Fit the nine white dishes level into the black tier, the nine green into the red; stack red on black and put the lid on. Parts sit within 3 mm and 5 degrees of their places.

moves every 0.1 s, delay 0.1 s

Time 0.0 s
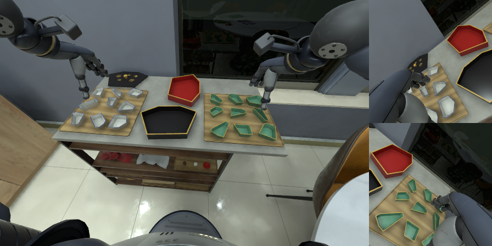C550 R559564329500600500507500600096t515488623i521606624m504606625r487607622l472604602e627538268 L431558334500600500494500400096t515512623i521394624m504394625r487393622l472396602e372552271 E504550

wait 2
Li501500500r500511501l500502501
Li502500500m501500500r500542494l502524507
Li502500500m502500500r502563467l506554496
Lr503548448l507560467
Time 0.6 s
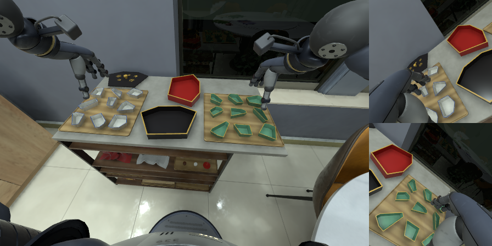C550 R559564329500600500507500600096t515488623i521606624m504606625r487607622l472604602e627538268 L431558333500600500494500400096t515512623i523395624m505394625r488440612l475426609e372552271 E504550

Ll504536455
Ll501509467
Ll500499486
Lr500500495l501499495
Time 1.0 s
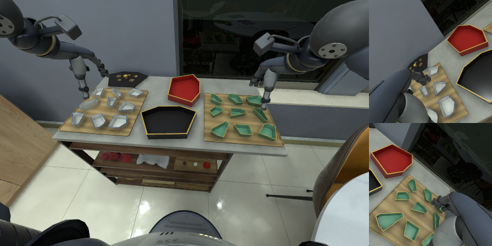C550 R559564329500600500507500600096t515488623i521606624m504606625r487607622l472604602e627538268 L431558334500600500494500400096t515512623i523394624m506394625r490460570l478462563e372552271 E504550

Ll501499497
Ri501500500r500489501l500498501 Lr500500498
Ri502500500m501500500r500458494l502476507 Lr500500499
Rm502500500r502437467l506446496
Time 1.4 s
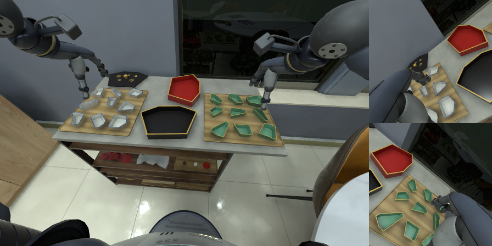C550 R559564329500600500507500600096t515488623i522605624m504606625r487588622l472596606e627538268 L431558334500600500494500400096t515512623i523394624m506394625r490460566l479461560e372552271 E504550

Rm502500500r503452448l507440467
Ri501500500l505464455
Rl501491467
Rl500501486
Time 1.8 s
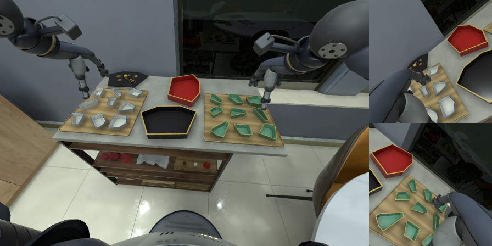C550 R559564329500600500507500600096t515488623i524605624m506606625r490540571l479538565e627538268 L431558334500600500494500400096t515512623i523394624m506394625r490460566l479461560e372552271 E504550

Rt500501500i500499500m500499500r500500495l500501495 Lt500499500i500502500m500501500
R500499500t500509501i500488501m500491500l500501497 L500499500t500491501i500512501m500509500
R500497500t500511501i500485501m500488500 L500497500t500488501i501515501m500512500
R500496500t500514501i500487500m500488500 L500496500t500486501i501513500m500512500
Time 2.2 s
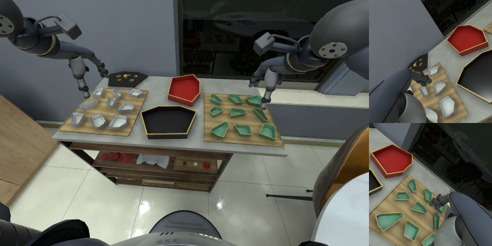C550 R559563329500600500507500600085t515496624i524594625m506598625r490540566l478539560e626538268 L431558334500600500494500400085t515504624i523406625m506402625r490460566l479461560e372552271 E504550

Rt500512500i500489500m500488500 Lt500489500i500512500m500512500
Rt500512500i500488500m500488500 Lt500490500i500512500m500512500
Rt500513500i500488500m500488500 Lt500488500i500512500m500512500
Rt500512500i500488500m500488500 Lt500488500i500512500m500512500
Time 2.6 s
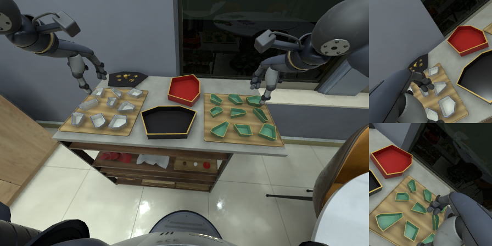C550 R559563329500600500507500600054t515512624i524579625m506583625r490540566l478539560e626538268 L431557334500600500494500400055t515490624i524422625m506418625r490460566l479461560e373552272 E504550

Rt500510500i500488500m500488500 Lt500489500i500512500m500512500
R500499500t500509500i500488500m500488500 L500499500t500490500i500512500m500512500
R500493500t500509500i500495500m500488500e500493500 L500493500t500490500i500505500m500512500e500493500
R500486500t500510500i500494500m500495500e500485500 L500486499t500490500i500505500m500505500e500485499
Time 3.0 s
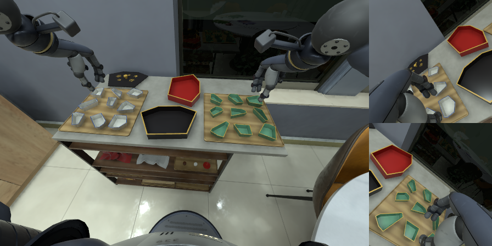C550 R559563329500600500507500600027t515524625i524565626m506567626r490540566l478539560e626538268 L431557334500600500494500400026t515476625i524436625m506433626r490460566l479461560e373552272 E504550

R500483499t500504500m500495500e500482500 L500483499t500496500m500505500e499482499
R500486499t500504500e500486500 L500486499t500496500e500485499
R500493500t500505499i500497499m500496499e500493500 L500493500t500494498i499503499m500504499
Rt500502500i500500499m500499500 Lt500498500i500501500m500501500
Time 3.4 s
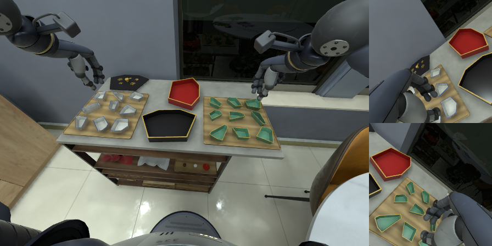C550 R559563329500600500507500600015t515531624i524561625m506562625r490540566l478539560e626538269 L431557334500600500494500400015t515469624i524439625m506438625r490460566l479461560e372552272 E504549

R500500500t500501500i500501500 Lt500495499i500503499m500503499
Lt501489496i499506498m500506497r500500497l500500498
Lt500501500i500499500m501499500r499500500l499500500
Lr500500501l500500501
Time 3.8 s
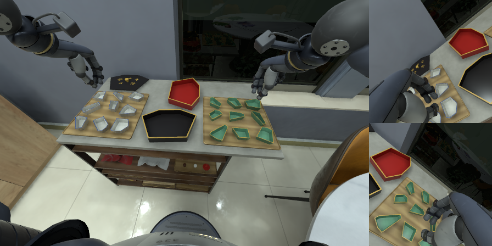C550 R559563329500600500507500600015t515532624i524562625m506562626r490540566l478539560e626538268 L431557333500600500494500400004t516461622i523443624m506442623r490460565l479461558e372552271 E504550

Lm500496502 B500500506
B500500517
B500500530
R498499500 L498500499 B500500541
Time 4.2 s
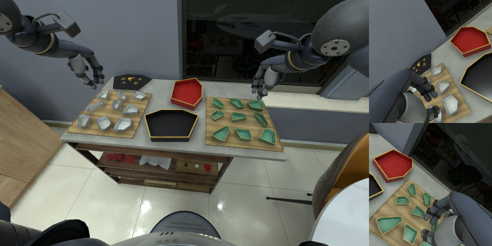C550 R559563329500600500507500600015t515532624i524562625m506562626r490540566l478539560e626538268 L431557333500600500494500400014t515468624i524439625m506438625r490460566l479461560e372552271 E504550

B500500552
R498500500 L498500499 B500500561
B500500568
R499500500 B500500572
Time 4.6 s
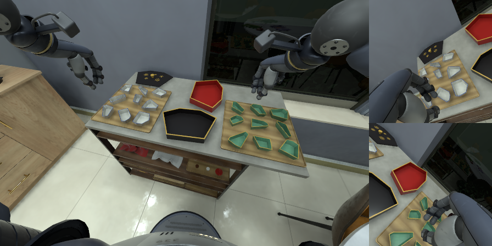C550 R558563329500600500507500600015t515532624i524562625m506562626r490540566l478539560e626538269 L431557333500600500494500400014t515468624i524439625m506438625r490460566l479461560e372552271 E504550

B500500575
B500500575
B500500573
B500500569
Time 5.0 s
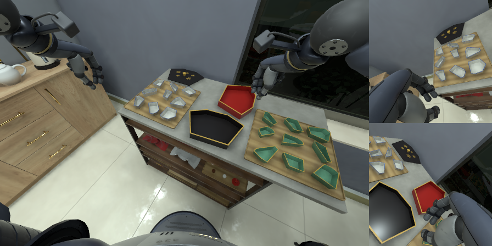C550 R558563329500600500507500600015t515532624i524562625m506562626r490540566l478539560e626538269 L431557333500600500494500400014t515468624i524439625m506438625r490460566l479461560e372552271 E504550

B500500564
B500500556
B500500545
L501499500 B500500533
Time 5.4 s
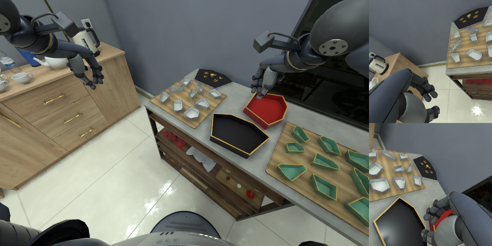C550 R558563329500600500507500600015t515532624i524562625m506562626r490540566l478539560e626538269 L431557333500600500494500400014t515468624i524439625m506438625r490460566l479461560e372552271 E504550

R502500500 B500500522
L502499500
R502500499 L502500501 B507500502
B519500499
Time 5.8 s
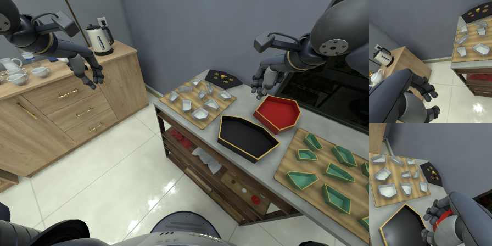C550 R559563329500600500507500600015t515532624i524562625m506562626r490540566l478539560e626538269 L431557334500600500494500400014t515468624i524439625m506438625r490460566l479461560e373552272 E504550

B533500499
B545500499
B554500500
B559500500
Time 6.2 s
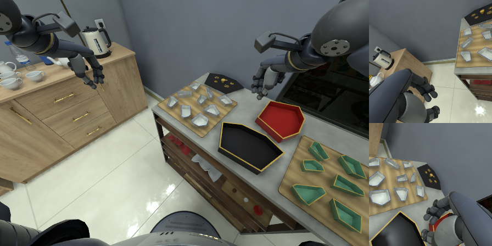C550 R559563329500600500507500600015t515532624i524562625m506562626r490540566l478539560e626538268 L431557334500600500494500400014t515468624i524439625m506438625r490460566l479461560e373552271 E504550

B559500500
B556500500
B549500500
L500499498 B539500500
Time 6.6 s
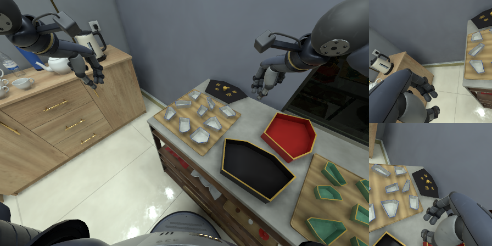C551 R559563329500600500507500600015t515532624i524562625m506562626r490540566l478539560e626538268 L431557333500600500494500400014t515468624i524439625m506438625r490460566l479461560e372552271 E504550

B526500500
hold
B502500494
B499500481
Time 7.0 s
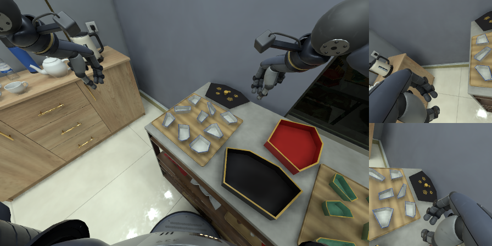C550 R559563329500600500507500600015t515532624i524562625m506562626r490540566l478539560e626538268 L431557333500600500494500400014t515468624i524439625m506438625r490460566l479461560e373552271 E504549

R501499499 L501499499 B500500466
R503501502 B500500452
L503501503 B500500442
R502500499 B500500434
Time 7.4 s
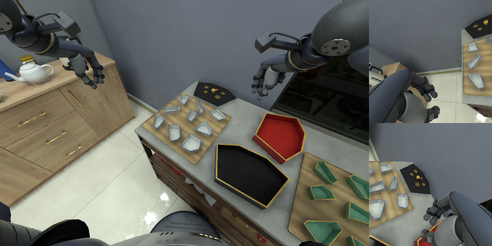C551 R559563329500600500507500600015t515532624i524562625m506562626r490540566l478539560e627538267 L431557334500600500493500400014t515468624i524439625m506438625r490460566l479461560e373552271 E504550

B500500430
L500499499 B500500428
B500500430
B500500435
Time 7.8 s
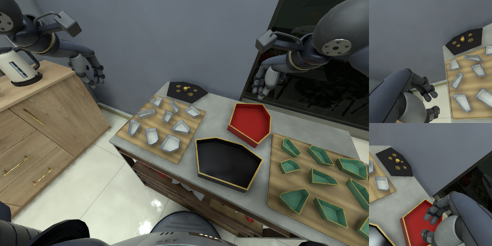C550 R559563329500600500507500600015t515532624i524562625m506562626r490540566l478539560e627538268 L431557334500600500494500400014t515468624i524439625m506438625r490460566l479461560e373552272 E504550

B500500443
B500500453
B500500466
R498500500 L498500499 B500500481
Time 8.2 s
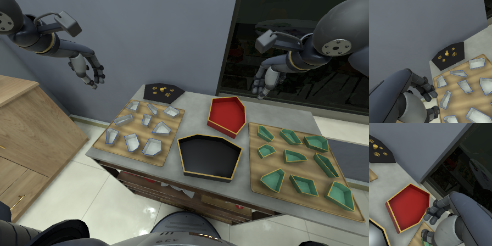C550 R559563329500600500507500600015t515532624i524562625m506562626r490540566l478539560e626538268 L431557334500600500494500400014t515468624i524439625m506438625r490460566l479461560e372552272 E504550

hold
R498500501
hold
hold
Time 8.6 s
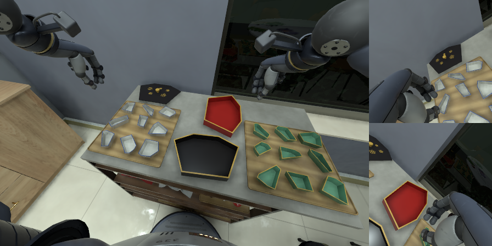C550 R559563329500600500507500600015t515532624i524562625m506562626r490540566l478539560e627538268 L431557334500600500494500400014t515468624i524439625m506438625r490460566l479461560e373552272 E504550

hold
E495500
E479498
E459497
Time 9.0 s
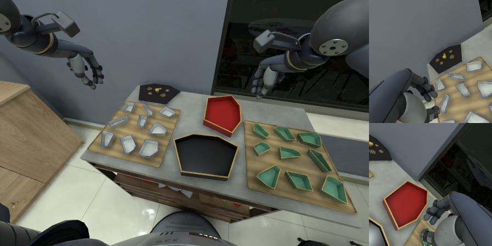C550 R556563330500600500504500600015t515532624i524562625m506562626r490540566l478539560e625538271 L428557332500600500496500400014t515468624i524439625m506438625r490460566l479461560e371552268 E503549

E450496
E461497
hold
hold
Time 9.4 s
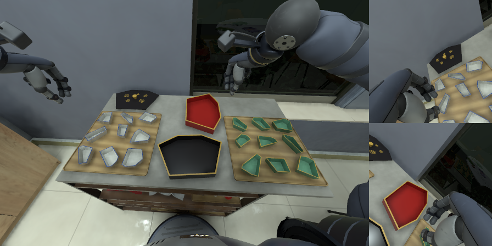C549 R537563338500600500487500599015t515532624i524562625m506562626r490540566l478539560e615538292 L411557317500600500514500401014t515468624i524439625m506438625r490460566l479461560e366552245 E493549

hold
hold
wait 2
R514500504498495499500 L496502512495497499500
R529501508495490498500 L491505524491494497500
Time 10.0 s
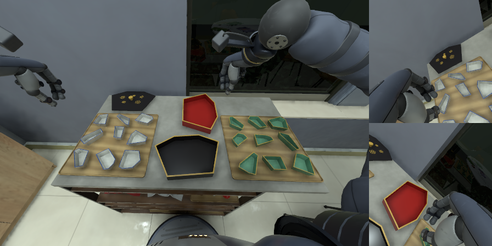C549 R536563339500600500485500599015t515532624i524562625m506562626r490540566l478539560e616539292 L410558317500600499515499401014t515468624i524439625m506438625r490460566l479461560e366553246 E492549

R540502512493487497500 L489507534487493496500
R545502514492485496500 L487508539486492495500
R546501514492485496500e507504490 L485509540485491494500e517490534
R545501513493485495500e509503488 L484509538486491494500e519486531
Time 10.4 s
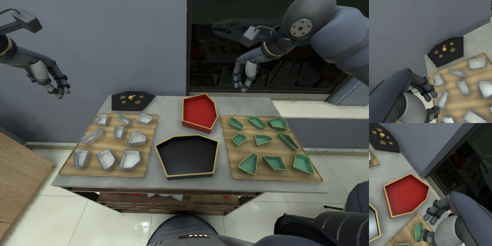C549 R554564344506599489466512593015t515532624i524562625m506562626r490540566l478539560e622543284 L404561331509597480525478406014t515468624i524439625m506438625r490460566l479461560e373551261 E492549

R545502512494484494500e506501491 L486507532489492495500e518489527
R546501512494484494500e504501494 L490506524491494496500
R546501512494484494500 L495502513
R546501512494484493500 L498501504499499500500
